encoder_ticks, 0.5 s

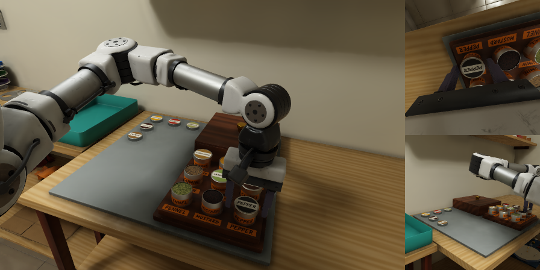R joints -5 104 88 117 76 86 68, 492 -351 936, 0 0 -100, -1 100 0, 65. Torso joints 607. Base. Camera 104 -367 1302, 84 26 -48, 32 -94 5
1990,3234,3044,3374,2915,3027,2823,65,607,0,0,2048

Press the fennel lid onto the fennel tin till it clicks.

1913,3245,3003,3345,2886,3066,2918,65,608,0,0,2048
